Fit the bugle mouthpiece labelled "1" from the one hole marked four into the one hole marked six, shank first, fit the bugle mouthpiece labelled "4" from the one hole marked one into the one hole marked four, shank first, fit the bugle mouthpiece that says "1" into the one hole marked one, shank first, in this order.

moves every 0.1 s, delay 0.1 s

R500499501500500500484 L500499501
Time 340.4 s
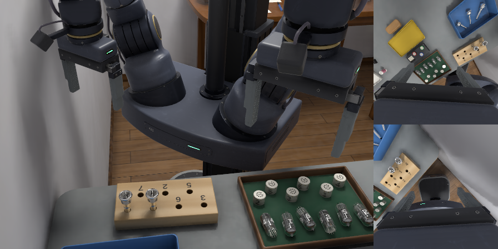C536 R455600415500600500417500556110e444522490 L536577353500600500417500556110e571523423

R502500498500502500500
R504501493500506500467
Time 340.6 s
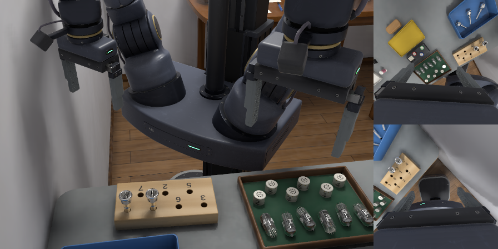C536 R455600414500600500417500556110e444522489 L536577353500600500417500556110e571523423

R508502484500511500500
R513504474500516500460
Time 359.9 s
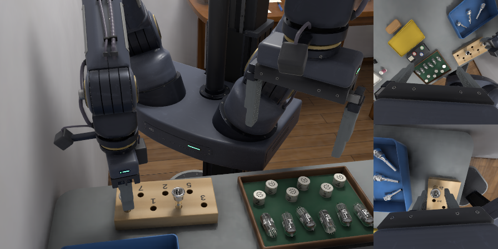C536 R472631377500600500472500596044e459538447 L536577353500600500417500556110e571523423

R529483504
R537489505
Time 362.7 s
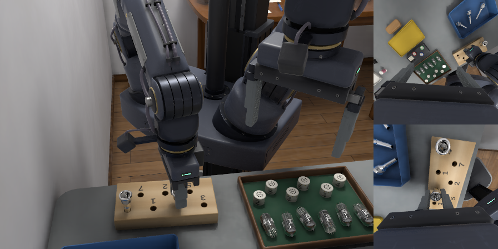C536 R496635379500600500472500596025e472540444 L536577353500600500417500556110e571523423

hold
hold
R500494501
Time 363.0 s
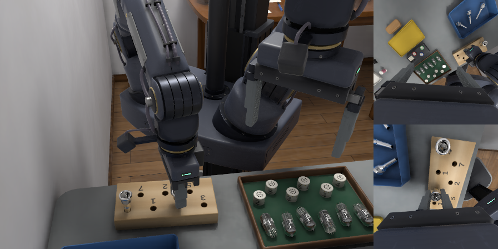C536 R496635379500600500472500596025e472540444 L536577353500600500417500556110e571523423

R500488501
R499480501
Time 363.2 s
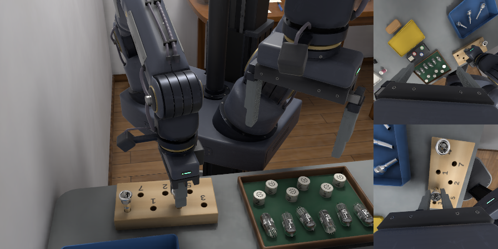C536 R496634378500600500472500596025e472540444 L536577353500600500417500556110e571523423

R496475501
R487477501
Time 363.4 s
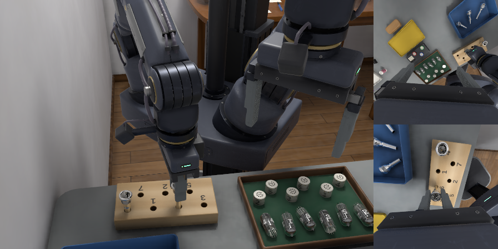C536 R496628378500600500472500596025e471537446 L536577353500600500417500556110e571523423

R477483500
R473494499
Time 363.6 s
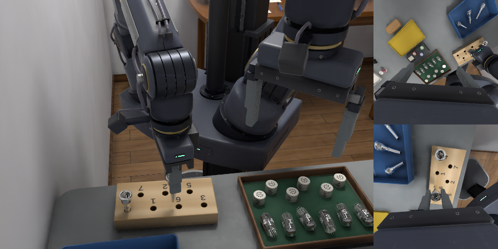C536 R492624378500600500472500596025e470537447 L536577353500600500417500556110e571523423

R477503499e485502498
R485508499
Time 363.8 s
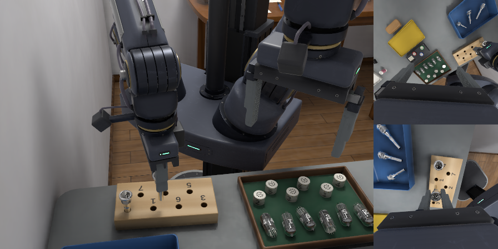C536 R487624378500600500472500596025e467536448 L536577353500600500417500556110e571523423

R493509500
R499506501
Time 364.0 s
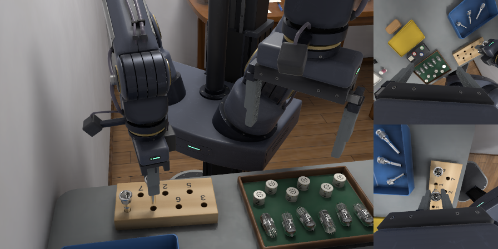C536 R484626378500600500472500596025e464537447 L536577353500600500417500556110e571523423

hold
hold
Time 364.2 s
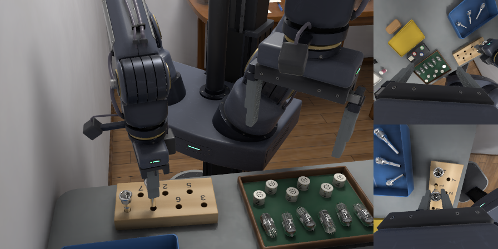C536 R484627378500600500472500596025e464537447 L536577353500600500417500556110e571523423

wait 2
R500501502
R500504502
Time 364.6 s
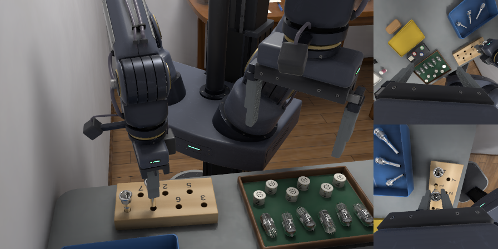C536 R484627378500600500472500596025e464537447 L536577353500600500417500556110e571523423

R499506501
R499507501
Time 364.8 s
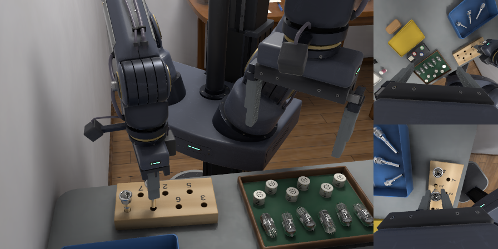C536 R484629378500600500472500596025e464537447 L536577353500600500417500556110e571523423

R500509501
R500511501
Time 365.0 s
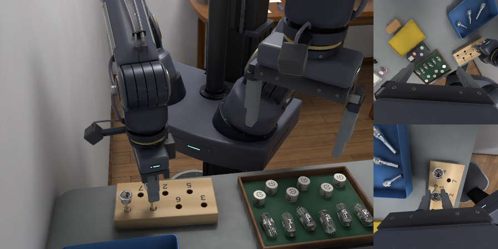C536 R484631378500600500472500596025e464538446 L536577353500600500417500556110e571523423

R500511501
R499509502
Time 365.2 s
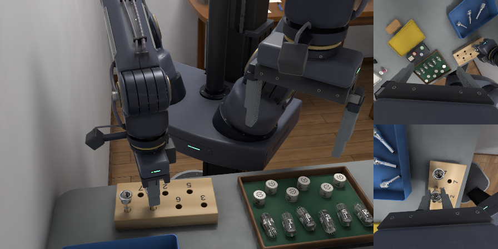C536 R484633378500600500472500596025e464539445 L536577353500600500417500556110e571523423

R499505502
hold
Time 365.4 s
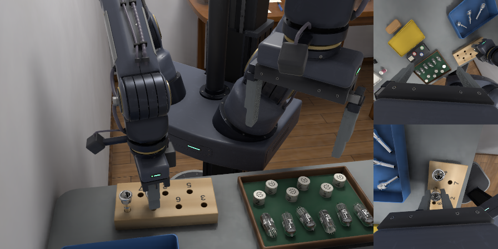C536 R484635378500600500472500596025e464539444 L536577353500600500417500556110e571523423

hold
R500500501500500500519
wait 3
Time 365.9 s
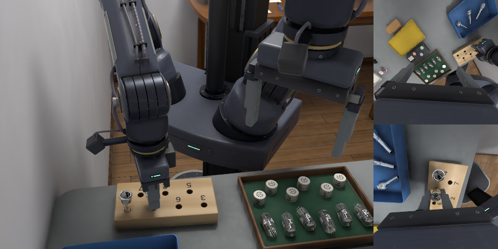C536 R484635378500600500472500596025e465539444 L536577353500600500417500556110e571523423

hold
hold
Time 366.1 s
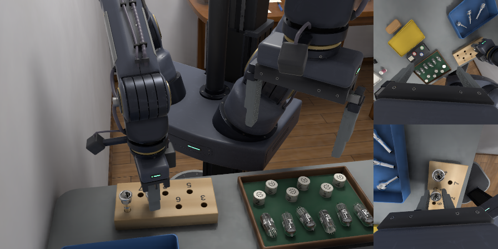C536 R484635378500600500472500596037e465539444 L536577353500600500417500556110e571523423

hold
hold
R500496501
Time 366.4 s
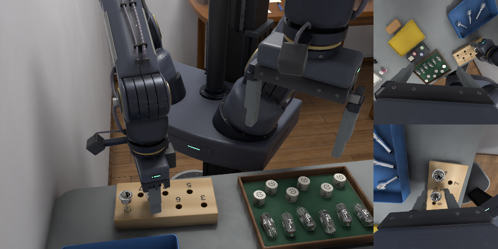C536 R484635378500600500472500596044e465539444 L536577353500600500417500556110e571523423

R500491501
R500482501
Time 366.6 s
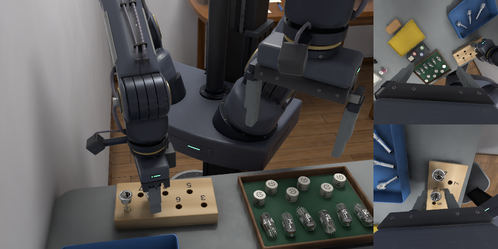C536 R484635378500600500472500596044e465539444 L536577353500600500417500556110e571523423

R500471501
R501462504
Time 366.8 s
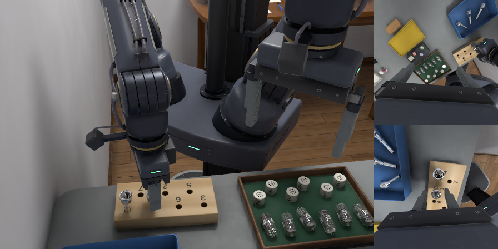C536 R484632378500600500472500596044e464538446 L536577353500600500417500556110e571523423

R502459509
R503461513
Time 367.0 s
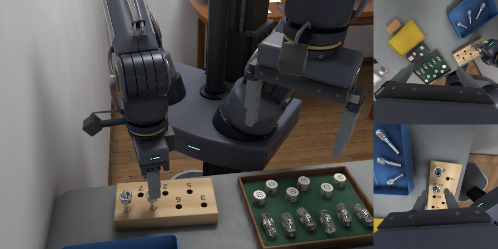C536 R484624378500600500472500596044e464536449 L536577353500600500417500556110e571523423

R503468515
R503477514
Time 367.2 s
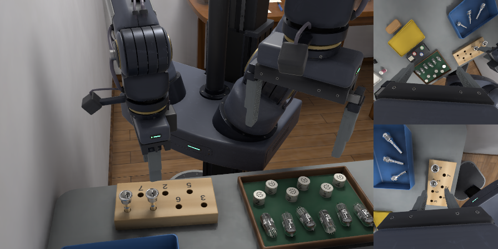C536 R485615381500600500472500596044e464533453 L536577353500600500417500556110e571523423

R503486510
R501493506
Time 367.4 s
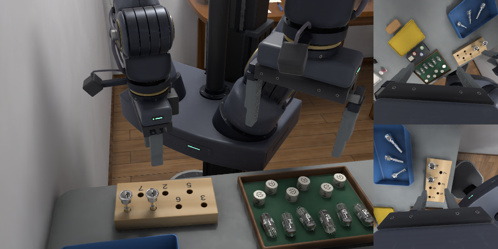C536 R486610384500600500472500596044e464530456 L536577353500600500417500556110e571523423

hold
R500499502
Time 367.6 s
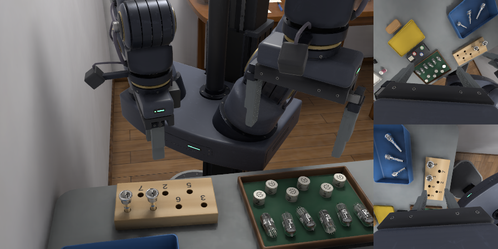C536 R486608385500600500472500596044e464530458 L536577353500600500417500556110e571523423

hold
hold
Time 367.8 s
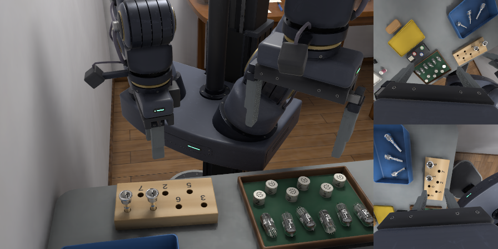C536 R486608385500600500472500596044e464530458 L536577353500600500417500556110e571523423

hold
hold
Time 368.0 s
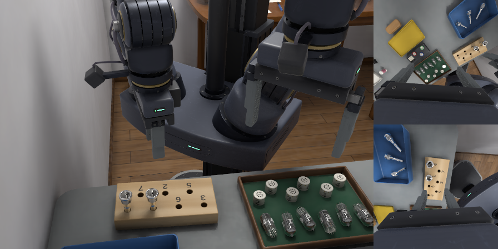C536 R486608385500600500472500596044e464530458 L536577353500600500417500556110e571523423

hold
hold
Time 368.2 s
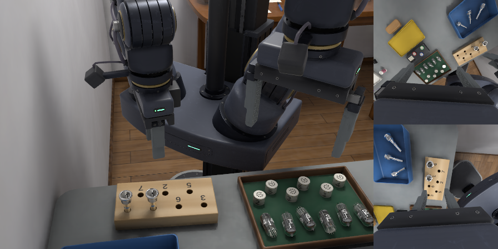C536 R486608385500600500472500596044e464530458 L536577353500600500417500556110e571523423

hold
hold
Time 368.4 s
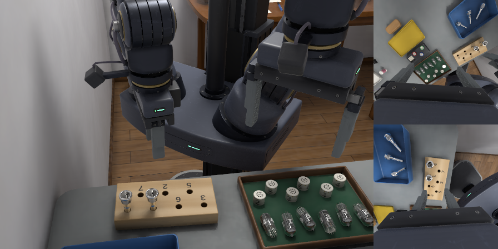C536 R486608385500600500472500596044e464530458 L536577353500600500417500556110e571523423

done
